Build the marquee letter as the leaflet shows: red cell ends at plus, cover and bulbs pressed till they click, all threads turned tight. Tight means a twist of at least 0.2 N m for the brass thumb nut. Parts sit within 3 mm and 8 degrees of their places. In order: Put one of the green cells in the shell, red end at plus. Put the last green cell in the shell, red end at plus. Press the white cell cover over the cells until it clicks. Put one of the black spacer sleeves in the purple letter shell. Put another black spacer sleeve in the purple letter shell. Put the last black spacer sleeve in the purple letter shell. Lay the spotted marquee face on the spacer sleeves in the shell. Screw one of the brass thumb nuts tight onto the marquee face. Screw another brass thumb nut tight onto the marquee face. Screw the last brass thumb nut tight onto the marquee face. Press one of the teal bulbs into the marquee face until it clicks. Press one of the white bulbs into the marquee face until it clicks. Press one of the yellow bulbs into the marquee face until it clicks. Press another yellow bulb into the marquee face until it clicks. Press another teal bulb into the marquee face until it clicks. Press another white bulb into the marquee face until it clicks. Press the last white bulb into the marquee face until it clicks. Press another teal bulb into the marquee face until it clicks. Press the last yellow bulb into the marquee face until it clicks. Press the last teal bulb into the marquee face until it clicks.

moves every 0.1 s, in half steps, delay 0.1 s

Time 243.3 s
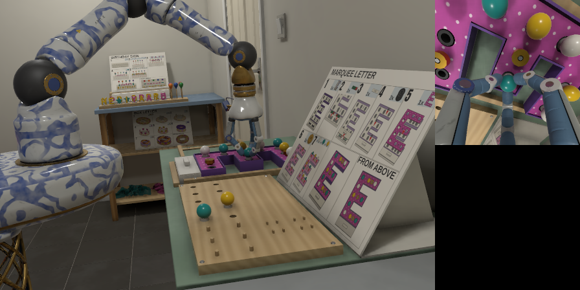C512 R515566534500600502600500505019t500483645i516509645m485509645e447461545

Rt500521488i475486483m525486483
Rt500522488i473485482m526485482
Rt500523487i473484481m526485481
Rt500517491i479488487m521488487
R502508499t500506498i492495497m507496497
R502500499t500499500i500500501m500500501
Rt500499500i501500500m499501500
R500500500t500499499i501501499m499501499
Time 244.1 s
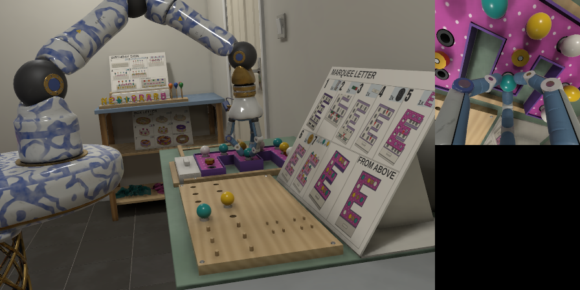C512 R515566534500600502600500505021t500482646i517509646m485509645e447461545

R500490500t500499499i501501499m498501499
R501478497
R498462488t500497500i502501500m498501500e486484496
R494454471t500496501i502502501m497502501
R487464446t500496502i502502502m496502502
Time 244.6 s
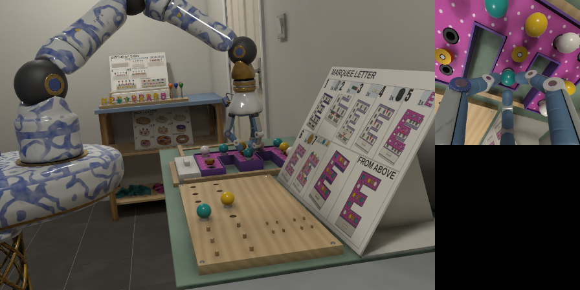C512 R515561533500600502600500505026t500479645i519511645m482510644e445459544

R482478419t500497501i502502501
R478490394498500501500t500498501
R475496380
R474500373t500499500m499501500e519482454
R473500372e521488455
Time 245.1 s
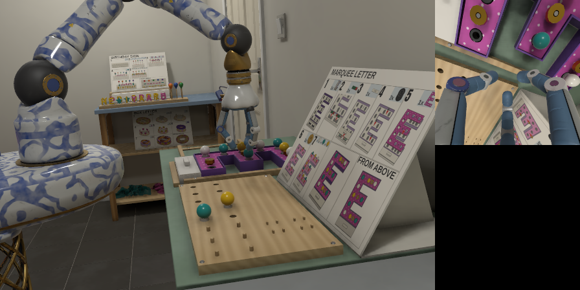C512 R510556511500600502600500505034t500475647i522513646m479512646e445451534

R473500372498500501500
R473500372
R473506372496500500500
R474512373
R476520386
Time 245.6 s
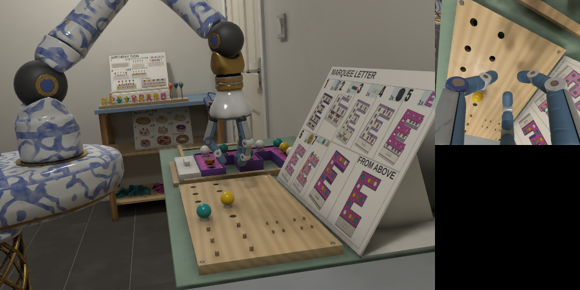C512 R504556477500600501600500505035t500474646i522513646m478513646e452448519

R480524402
R485522433e528518467
R490514460
R497506481
hold
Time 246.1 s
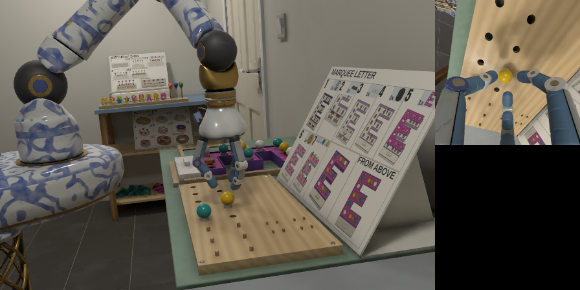C512 R499562455500600501600500505035t500474646i522513646m478513646e459451507

R500500500
hold
hold
hold
R500506500
R501514502
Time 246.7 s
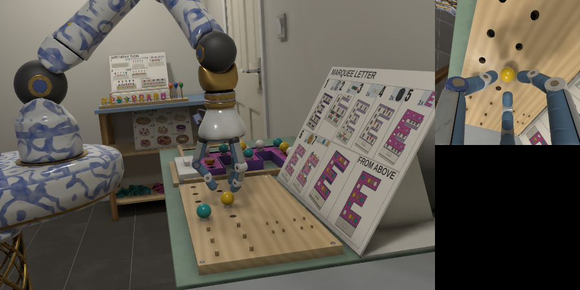C512 R499562454500600500600500505035t500474646i522513646m478513646e460452507

R501522502
R500524500t500502500i499499500m501499500
R499522498t500505500i497498500m503498500
R498516501
R498508501t500505500i497498500m503498500
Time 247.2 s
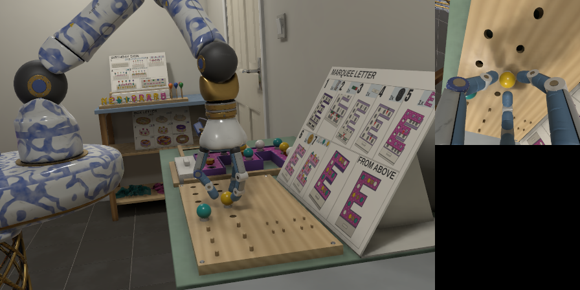C512 R499567454500600500600500505032t500476646i521512646m479512646e462454506

R500502500t500504500i497498500m504498500
Rt500503500i497498500
Rt500501500i499500500m501500500
R500500500t500508497i491495496m509495496
R500498500t500514493i484490491m517490490
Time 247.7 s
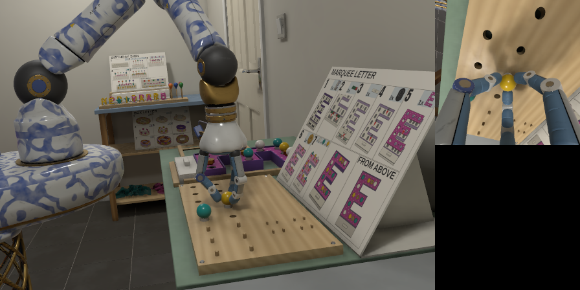C512 R499568454500600500600500505023t500481647i517510646m482510647e462454506

R500490500t500515492i482489489m519489489
R500476500i484490490m517490490
R500460500500502500500t500513494i484491491
R498448505500504500500
R497448524500510500500t500513493i483490490m517489489
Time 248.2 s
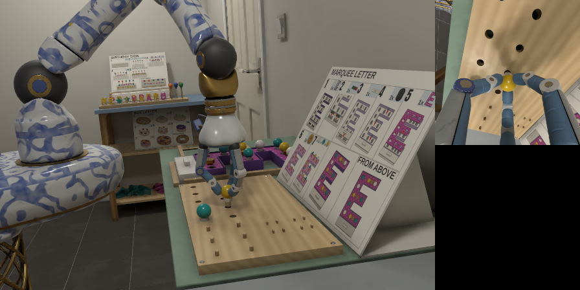C512 R499563454500600500600500505018t500484645i515509645m484509645e460452506

R494458544500520500500t500514493m518489489
R492476570501534502500e468488560
R489490591501546502500
R486498611501554502500
R484500619500558500500
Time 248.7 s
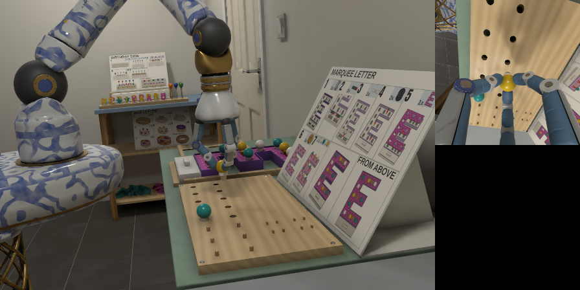C512 R497554468500600500598500481018t500484646i515509645m484509645e451447518

R484500619501558502500e449506583
R485500621501560502500e447514584
R483500622501560502500e443518580
R485500621501560502500e440520575
R485500621503560501500e440524570
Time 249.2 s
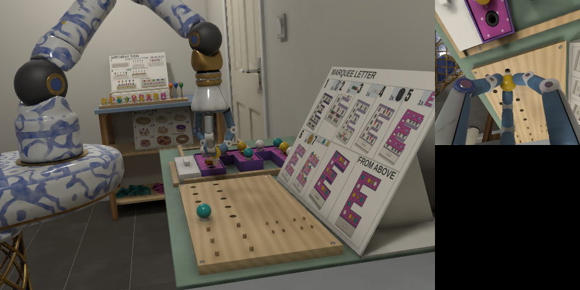C512 R492554503500600499571499429018t500484646i515509645m484509645e433450544

R484502619502558499500e438530567
R483508610502554499500
R488514597503548501500
R493520572501536502500
R494522548500524500500
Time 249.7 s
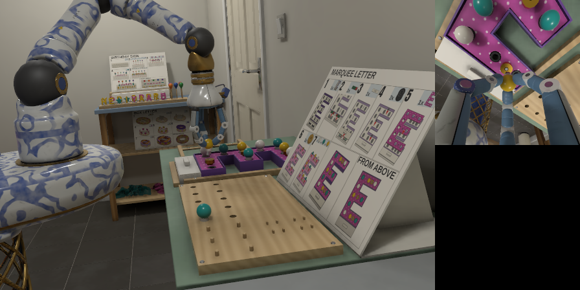C512 R489556529500600500533500406018t500484646i515509645m484509645e422456557

R497518524502512499500
R499512507
hold
R500502500
hold
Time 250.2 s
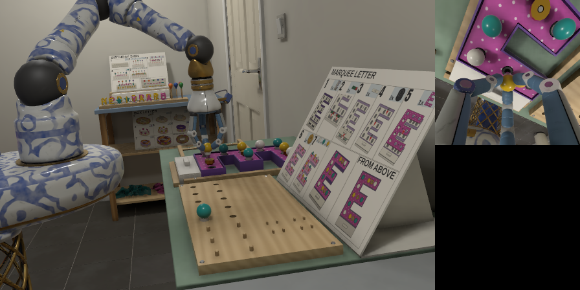C512 R488560536500600500522500403018t500484646i515509645m484509645e420460560

hold
R500502500499500498500
R501508502
R499514503497500499500
R500518500
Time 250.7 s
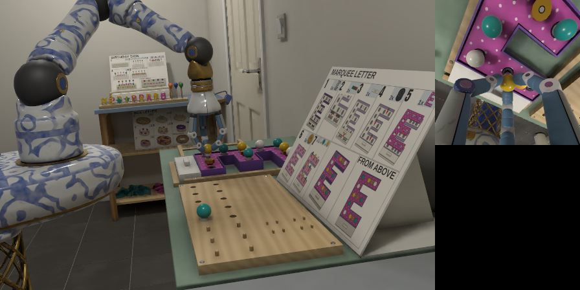C512 R488561536501600499523499403018t500484646i515509645m484509645e420460560

R499520498
R501520497e506514508
R500520500
R500518500
R500518500
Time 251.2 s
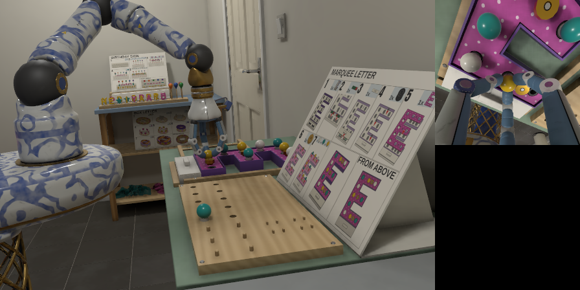C512 R488565536501600499523498403018t500484646i515509645m484509645e421463562

Rt500515492i481489489m519489489
Rt500517491i479488487m521488487
Rt500518490i478488486m523487486
R500514500t500514493i483490490m518490490
R500506500t500505498i494496497m506496497
R500500500t500499500i501500500m499500500
Rt500499500i501501500m499501500
R499500498t500498500i501501500m499501500
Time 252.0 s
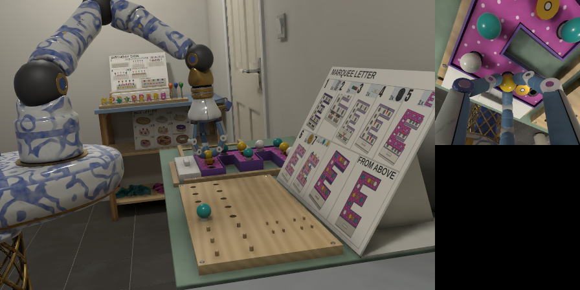C512 R488565536501600499523498403021t500482645i516509645m483510645e421463562

R499490498t500498500i502501500m499501500
R501476497t500498500i502501500m498501500
R500462487500498500500t500496500i503502500m498501500
R500456470500492500500t500495501i503502501m497501501
R501466441500484500500i503502501m497502501e511472474
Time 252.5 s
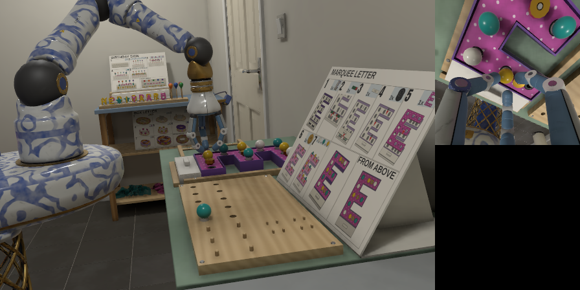C512 R488560534501600499524498403028t500478646i519511645m481511645e420460560

R500482414500478500500e531474468
R500494392501472502500t500498500i502501501
R499498374498468501500
R500500367498466501500t500499500m499500501
R498498368498466501500e564478432
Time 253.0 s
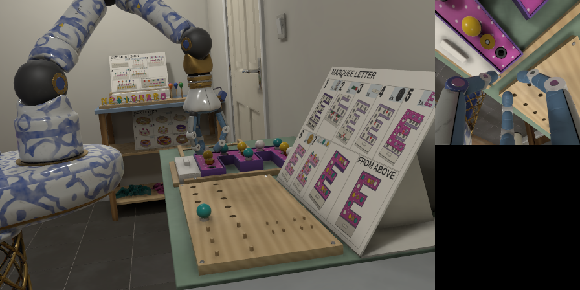C512 R488556508501600500546499411035t500474646i522513646m478513646e429452549

R499498369498466501500e562484429
R499500369498466501500e562488424
R500500367498466501500e561494418
R499500369498466501500e557498416
R498506368498466501500e557506411
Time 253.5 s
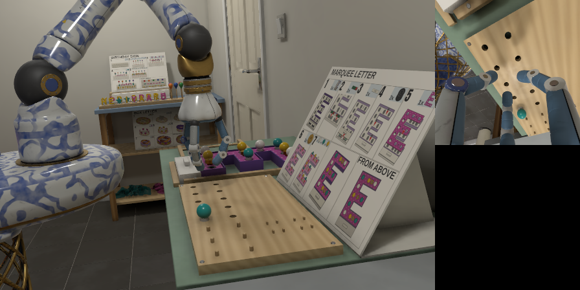C512 R488556473500600500571500430035t500474646i522513646m477513647e445447529

R500512371499468498500e556512409
R499520383499470498500e552520414
R498524397498474501500
R498520427498482501500
R500514457499488498500
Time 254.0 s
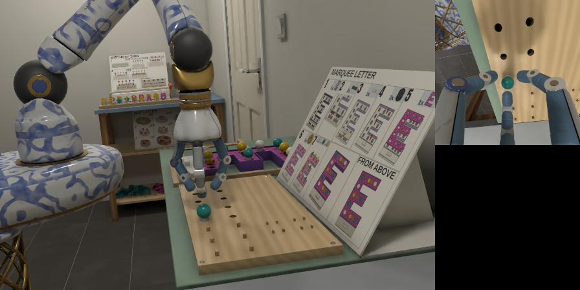C512 R487560443499600500587501451035t500474646i522513646m477513647e460451505

R499506480
hold
hold
R501500502
hold
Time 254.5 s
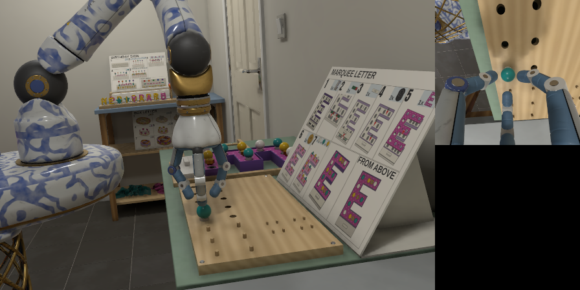C512 R487562439500600500589500454035t500474646i522513646m477513647e461452500

hold
hold
R501500502
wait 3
R502508499
R502516499
R500522500
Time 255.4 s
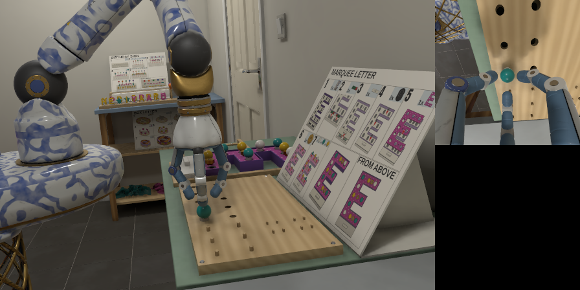C512 R487562439500600500589500454035t500474646i522513646m477513647e462453500

R498522501t500502500i498499500m503499500
R500520500t500504500i496498500m505497500
R499516498t500504500m505497500
R499510498t500504500i496498500m505497500
Rt500504500i496498500
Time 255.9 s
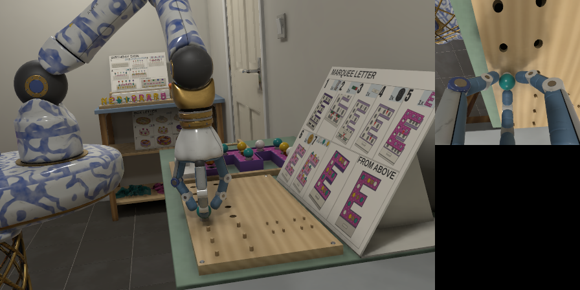C512 R488568439500600500589500454028t500477646i519511646m481511647e464455499

Rt500501500i499499500m502499499
Rt500505497i492495496m509495495
Rt500513494i483490490m519490489
R501498502t500519490i476487484m524486484
R501488502i476487484m524487484
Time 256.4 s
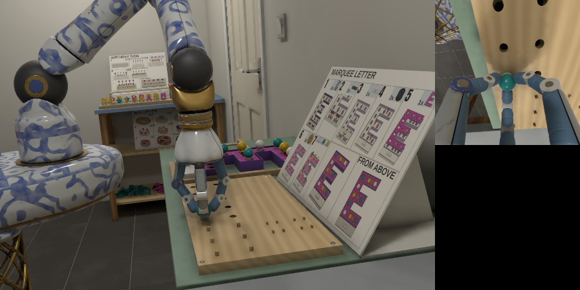C512 R487568439500600500589500454020t500481645i516509646m485508646e464455499

R500476500
R499460503m524487484
R499450507e479480520
R500452522
R502464542
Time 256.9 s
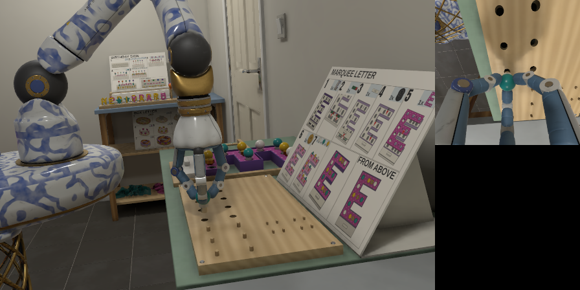C512 R488561440501600500589500454019t500482645i516509645m486508645e461452501

R502480573
R504492597
R504498611e460486571
R504500620
R504500624
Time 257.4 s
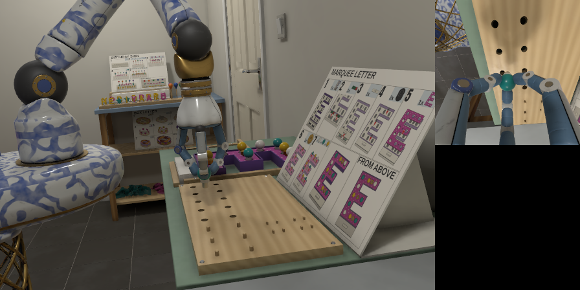C512 R488555460501600500589499454019t500482645i516509645m486508645e451446515

R504500624
R504500624e452500564
R505502622
R505504622
R504508620
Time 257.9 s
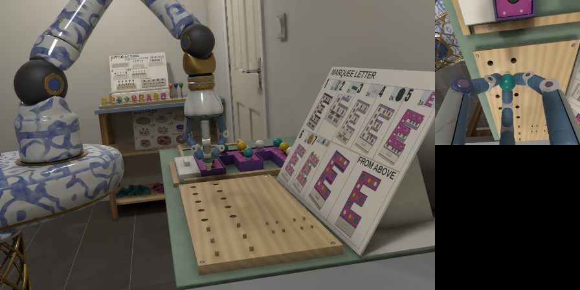C512 R489556492500600499589499454019t500482645i516509645m486508645e438445533

R505514608
R504518588e480520540
R501516563
R502510538
R502504517
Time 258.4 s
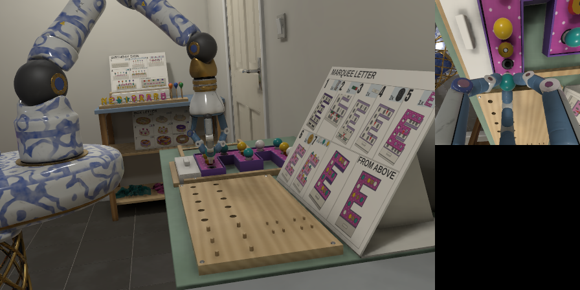C512 R490559518500600499589499454019t500482645i516509645m486508645e430449545

hold
R500500500
hold
hold
hold
R499504498504500500500t500520489i474485482m526486482
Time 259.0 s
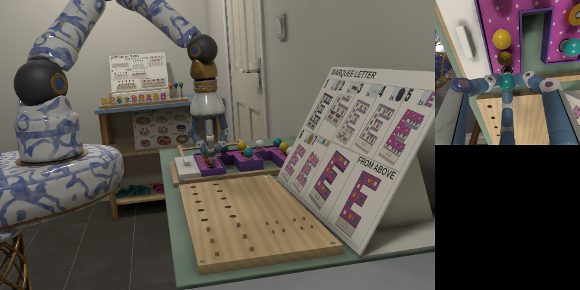C512 R490560520500600500589500454019t500482645i516509645m486508645e430449545

R499508498507500501500i473485481
R499514498t500521488
R499518498
R499520498
R500520500i473484481m527486481
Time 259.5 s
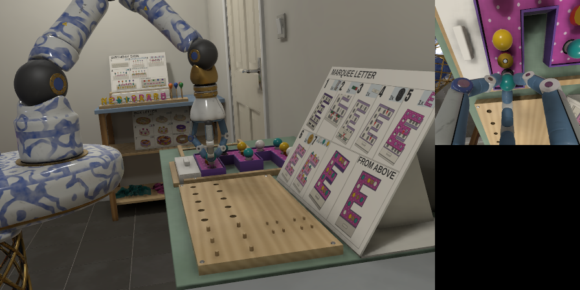C512 R490563520500600503589501454018t500482645i515509645m486508645e432449544

R500522500
R500520500
R500518500i472484480m527485481
Rm528484480
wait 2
R500508500t500511495i485492492m515492492
R500502500t500501500i499500500m501500500
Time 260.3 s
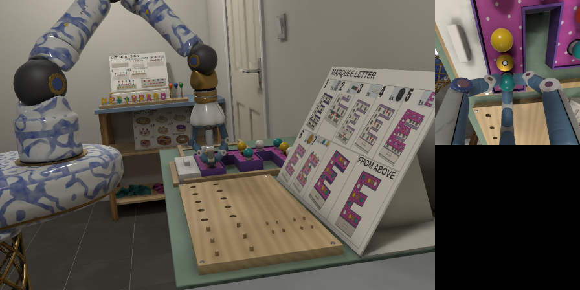C512 R490566520501600503589501454018t500482645i516509645m486508645e434450544

R500502500t500499500i501500500m499500500
R500500500t500499500i501501500m499501500
R500494500t500498500i501501500m499501500
R500482500t500498500i501501500m498501500
R499462498e479488500
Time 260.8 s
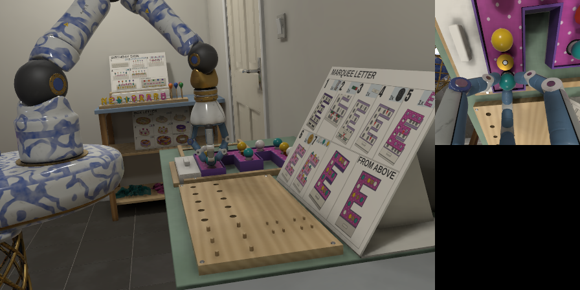C512 R490565520500600503589501454024t500479645i518510646m484509646e434450544

R497446499498500501500t500498500i503502500m496503500
R487436498t500491501i508505501m491506501
R479432495498500501500t500485501i513507501m487508501
R469428492t500482501i516509501m484509501
R463430490496500502500m488507500
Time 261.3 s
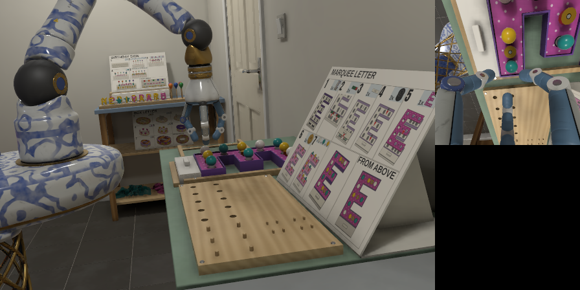C512 R487549519500600502589501454048t500467646i528516646m473516646e424443541

R460434489e435472480
R466440491i503502500
R474456493498500501500
R484472495
R492488497
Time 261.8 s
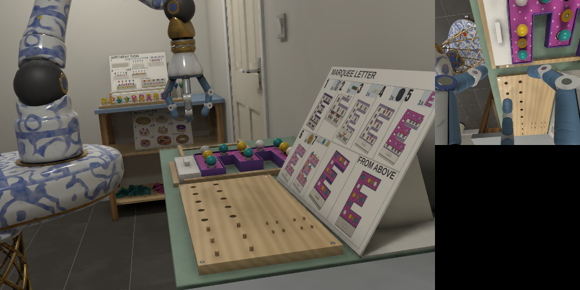C512 R479534517501600501589500454069t500458647i537521647m463521646e409436535

hold
hold
R500500500498500501500
hold
hold
hold
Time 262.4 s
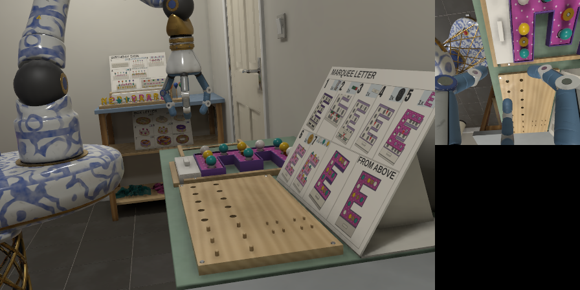C512 R478533516500600500589500454069t500458647i537521647m463521646e407436535

hold
hold
hold
hold
hold
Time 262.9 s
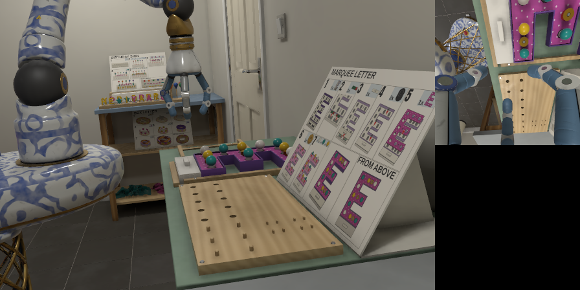C512 R478533516500600500589500454069t500458647i537521647m463521646e407436535

hold
hold
hold
hold
hold
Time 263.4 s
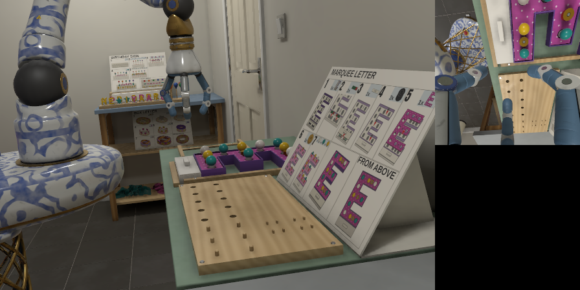C512 R478533516500600500589500454069t500458647i537521647m463521646e407436535

done
